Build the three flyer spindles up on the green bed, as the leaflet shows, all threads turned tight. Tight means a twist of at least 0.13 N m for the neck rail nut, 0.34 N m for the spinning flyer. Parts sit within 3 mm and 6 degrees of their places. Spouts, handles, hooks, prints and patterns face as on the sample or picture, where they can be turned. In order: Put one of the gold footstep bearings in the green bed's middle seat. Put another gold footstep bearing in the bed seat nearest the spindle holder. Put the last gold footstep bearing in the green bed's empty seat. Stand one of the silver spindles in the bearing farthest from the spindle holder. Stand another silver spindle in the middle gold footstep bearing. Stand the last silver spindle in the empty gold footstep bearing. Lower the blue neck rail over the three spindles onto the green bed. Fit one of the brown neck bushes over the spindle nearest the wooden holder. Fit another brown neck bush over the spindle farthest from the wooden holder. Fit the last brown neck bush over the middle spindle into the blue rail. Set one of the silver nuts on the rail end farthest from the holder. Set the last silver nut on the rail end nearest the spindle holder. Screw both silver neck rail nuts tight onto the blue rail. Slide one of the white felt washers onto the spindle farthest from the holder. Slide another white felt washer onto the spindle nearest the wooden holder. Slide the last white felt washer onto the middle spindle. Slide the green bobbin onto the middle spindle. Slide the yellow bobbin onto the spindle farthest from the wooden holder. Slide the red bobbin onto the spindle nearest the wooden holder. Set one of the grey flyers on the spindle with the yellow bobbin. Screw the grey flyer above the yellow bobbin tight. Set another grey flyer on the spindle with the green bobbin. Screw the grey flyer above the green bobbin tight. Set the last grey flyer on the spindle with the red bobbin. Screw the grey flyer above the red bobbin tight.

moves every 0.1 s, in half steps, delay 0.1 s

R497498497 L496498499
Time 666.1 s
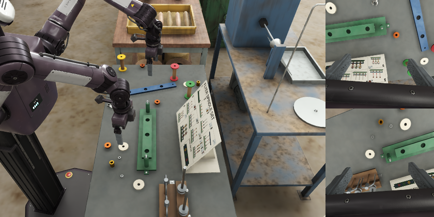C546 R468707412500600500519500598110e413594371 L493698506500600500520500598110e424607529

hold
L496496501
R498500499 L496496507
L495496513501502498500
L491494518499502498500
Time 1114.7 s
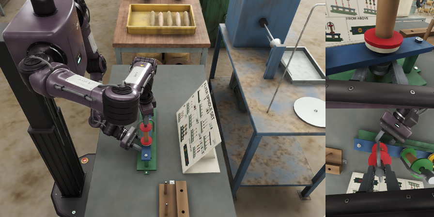C546 R487720438500600500470500596020e476626370 L490769437589525462461499408038e419703518

R498498501
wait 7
R498498501500500500510
hold
hold
hold
hold
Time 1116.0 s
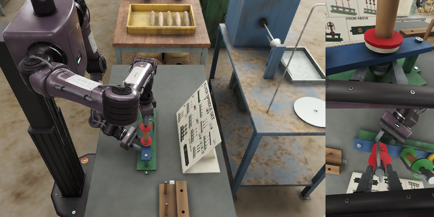C546 R487720438500600500470500596030e475626370 L490769437589525462461500408038e419703518

hold
R498496501500496500500
R498486501500482500500e500472506
R498478501500462500500e500458508
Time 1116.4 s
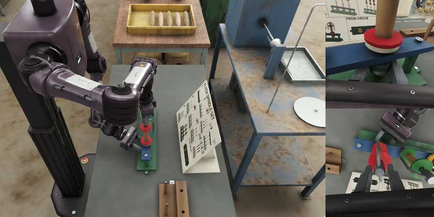C546 R487719438500600500465500594030e475624370 L490769437589525462461500408038e419704519

R498482501500432500500e500468508
R497494503500406500500e501478504
R496500501500394500500
R498498501501392498500
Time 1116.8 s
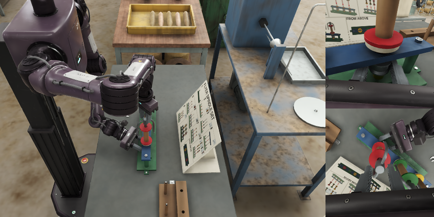C546 R487717438500600501416499554030e475618372 L490769437589525462461500408038e419703518

R498498501501392498500e500480508
R498498501500392500500
R498498501500394500500
R498498501500394500500
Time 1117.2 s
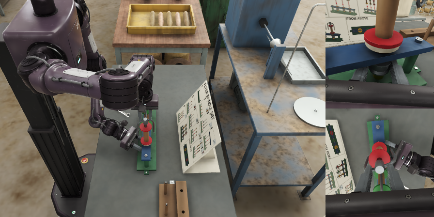C546 R487717438499600501403500476030e475614373 L490769437589525462461500408038e419703518

R498500501500392500500
R498500501501392498500
R498498501501392498500
R498498501500392500500
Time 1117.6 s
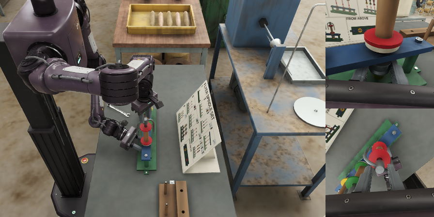C546 R487717438500600500451500413030e475611375 L490769437589525462461500408038e419703518

R498498501500392500500e500476516
R498498501501392498500
R497498503501392498500
R498498501500394500500e499478518
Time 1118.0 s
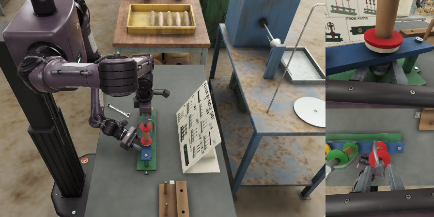C546 R487717438500600500521500402030e475607377 L490769437589525462461500408038e419703518

R498498501500394500500
R499498502500394500500
R498500501500392500500
R498498501500392500500e501506498
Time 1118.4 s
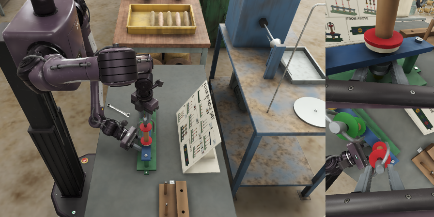C546 R487717438500600500585500448030e475602380 L490769437589525462461500408038e419703518

R498498501500392500500
R498500501500394500500e502504494
R498498501501394498500
R498500501500392500500e501498498
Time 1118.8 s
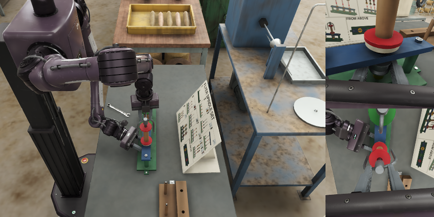C546 R487717438500600500594500535030e475602380 L490769437589525462461500408038e419703518

R498500501500392500500e502508494
R498502501500402500500
R498500501500442500500
R498498501500480500500
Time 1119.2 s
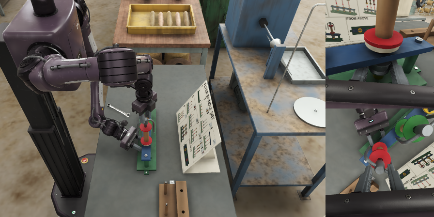C546 R487717438500600500552500585030e475602380 L490769437589525462461500408038e419703518

hold
R498500501500500500470
hold
hold
R498498501
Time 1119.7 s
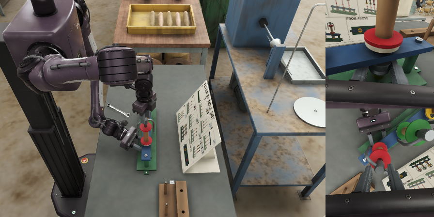C546 R487717438500600500551500586030e475602380 L490769437589525462461500408038e419703518

hold
hold
R498498501500512500500
R498498501500550500500
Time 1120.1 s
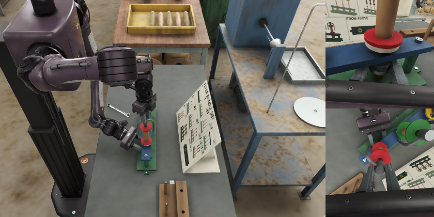C546 R487717438500600500554500584020e475602380 L490769437589525462461500408038e419703518

R498498501500586500500
R498498501500602500500
R498498501500604500500
R498498501500604500500e503520490
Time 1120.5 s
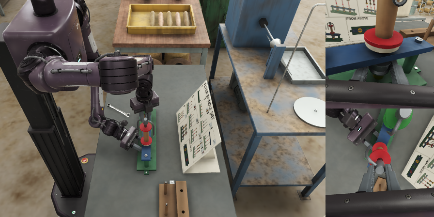C546 R487717438500600500596500528020e475608377 L490769437589525462461500408038e419703518

R498498501500604500500
R498498501498606499500
R498498501498606499500
R498498501500604500500e502518494
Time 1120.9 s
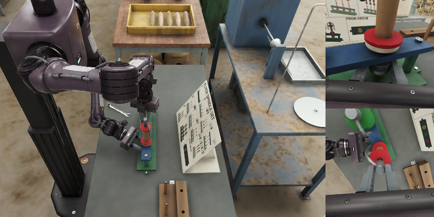C546 R487717438500600500587500451020e476612375 L490769437589524462461499408038e419703518

R498498501500604500500
R498498501498606499500
R498498501498604499500
R498498501498604499500e502518494
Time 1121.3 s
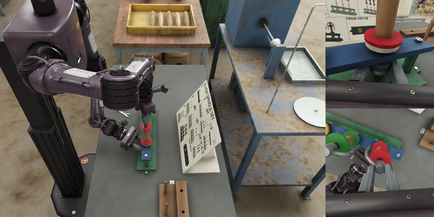C546 R487717438500600500527500404020e476617373 L490769437589524462461499408038e419703518

R498498501498606499500
R498498501498604499500
R498498499498604499500e501514498
R498498501498604499500
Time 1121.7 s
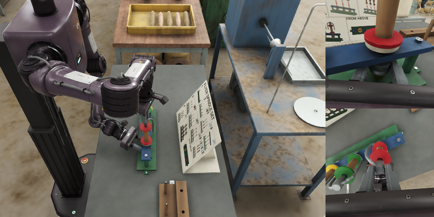C546 R487717438500600500450500413020e475621371 L490769437589525462461499408038e419703518

R496498501498606499500e501492502
R498498501500606500500
R498498501499604502500e501506498
R498498501499604502500e501504502
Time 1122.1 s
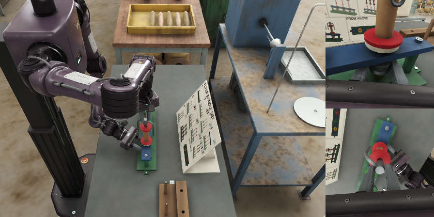C546 R487717438500600500403500475020e475621371 L490769437589525462461500408038e419703518

R498498501500604500500e501492504
R498498501500604500500
R497498503500606500500e500510500
R498498501500606500500e501494504
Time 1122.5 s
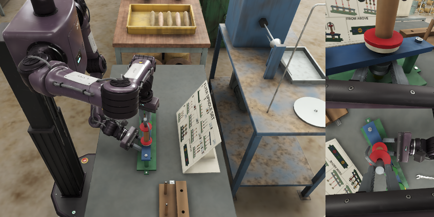C546 R487717438500600500414500552020e475622371 L490769437589525462461500408038e419704518

R498498501500604500500
R498498501500606500500e500506500
R498500501500596500500
R498498501500556500500
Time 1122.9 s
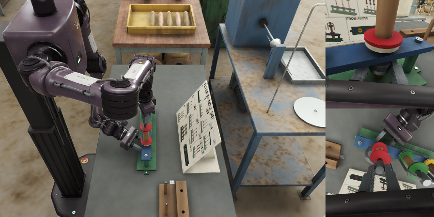C546 R487718438500600500467500594020e475622371 L490769437589525462461500408038e419703518

hold
R498498501500502500500
hold
R498498501500500500510
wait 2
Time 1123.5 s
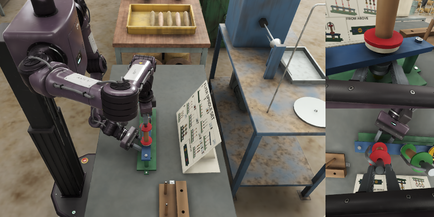C546 R487718438500600501482499598020e475623370 L490769437589525462461500408038e420704519

hold
hold
hold
R498498501500490500500
R498498501500450500500
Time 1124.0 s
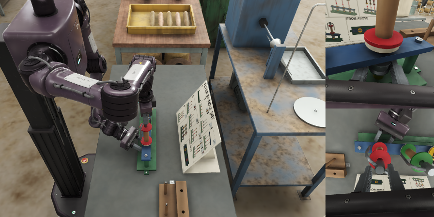C546 R487717438500600501481499598030e475623370 L490769437589525462461500408038e420704519

R498496501500412500500e502482509
R497496503500398500500
R497498503501398498500
R498500501501398498500e501480511
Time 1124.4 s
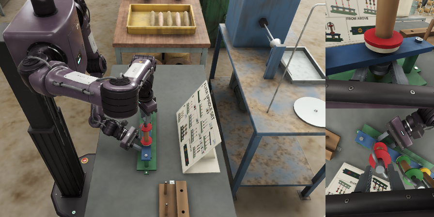C546 R487717438499600500426499568030e475619371 L490769437589525462461500408038e419704518

R498498501500398500500
R498498501500398500500
R498498501500398500500
R498498501501398498500e500476515
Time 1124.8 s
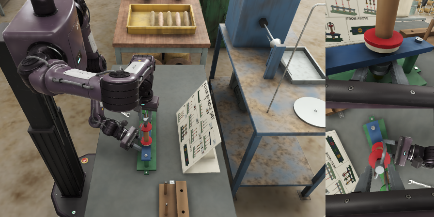C546 R487717438499600500400499497030e476615373 L490769437589525462461500408038e419703518

R498498501501398498500
R498498501500400500500
R498498501500400500500
R498498501500398500500
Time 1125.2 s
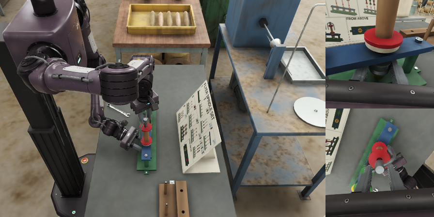C546 R487717438499600500430500429030e475611375 L490769437589525462461500408038e419703518

R498498501500398500500e500476516
R498498501501398498500
R498498501501398498500
R498500501500398500500e498478516
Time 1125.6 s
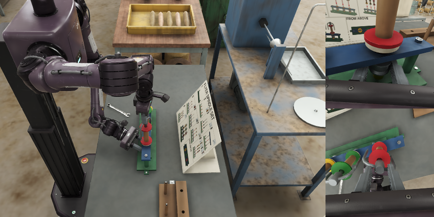C546 R487717438500600500500500400030e475606378 L490769437589525462461500408038e419703518

R498500501500400500500
R499498502500400500500
R498498501500398500500e501498502
R498498501500398500500
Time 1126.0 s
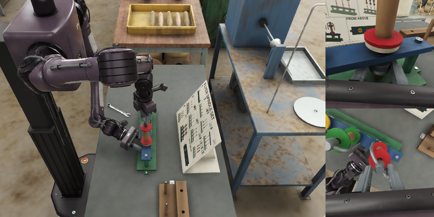C546 R487717438500600500569500428030e475602380 L490769437589525462461500408038e419703518

R498498501500398500500e502506494
R498498501500398500500
R498500501500400500500e500498500
R498498501500400500500e501504498
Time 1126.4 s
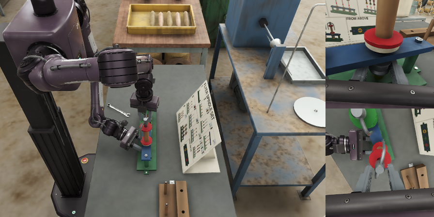C546 R487717438500600500599500488030e475603380 L490769437589525462461500408038e419703518

R498500501500398500500
R498500501500394500500e502506499
R497500503500402500500
R498502501500442500500
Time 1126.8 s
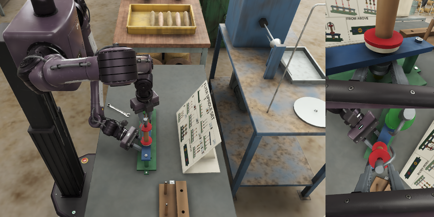C546 R487717438500600500573500568030e475603380 L490769437589525462461500408038e419703518

hold
R498498501
R498498501500500500470
hold
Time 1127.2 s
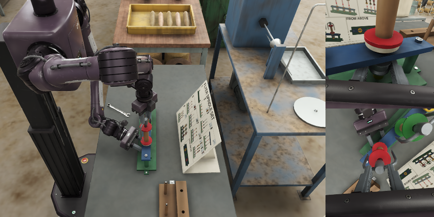C546 R487718438500600500561500579030e475602380 L490769437589525462461500408038e419703518

hold
hold
hold
hold
R498498501500512500500
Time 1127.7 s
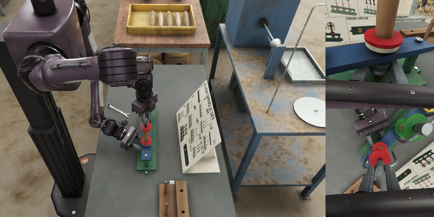C546 R487718438500600500561500579020e475602380 L490769437589525462461500408038e419703518

R498498501500552500500
R498498501500590500500
R498498501500606500500
R498498501500610500500
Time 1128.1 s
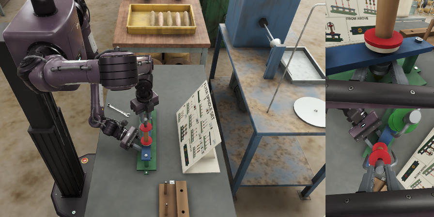C546 R487718438500600500585500552020e475605379 L490769437589525462461499408038e419703518

R498498501500610500500
R498498501498610499500e503518490
R498498501498610499500
R498498501498610499500
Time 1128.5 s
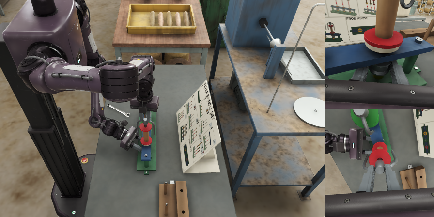C546 R487718438500600500593500462020e476612375 L490769437589525462461499408038e419703518

R498498501499610498500
R498498501499610498500e502518494
R499498502498610499500
R499498502498610499500
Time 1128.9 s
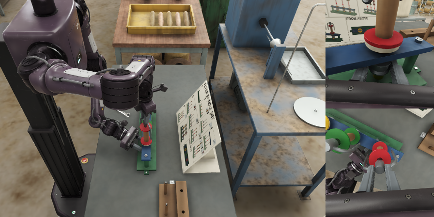C546 R487718438500600500544500410020e476616373 L490769437589524462461499408038e419703518

R498498501498610499500e502520494
R498498499498610499500
R498498499498610499500e501512498
R498498501498610499500
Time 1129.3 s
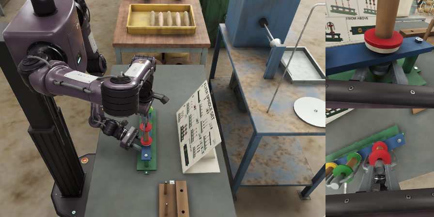C546 R487718438500600501453500412020e475621371 L490769437589525462461499408038e419703518

R498498501498610499500e502498507
R498498501498612501500
R498498501499610502500e500506500
R496498501500610500500e500496500
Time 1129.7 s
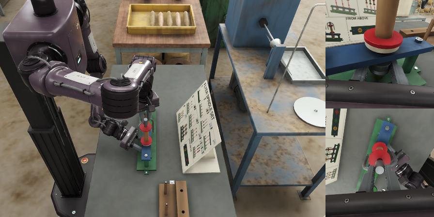C546 R487718438500600500403500476020e475622371 L490769437589525462461499408038e420704519

R496498501500610500500e501492504
R498500501499610502500
R498498501499610502500e500508500
R498498501500610500500e501494504
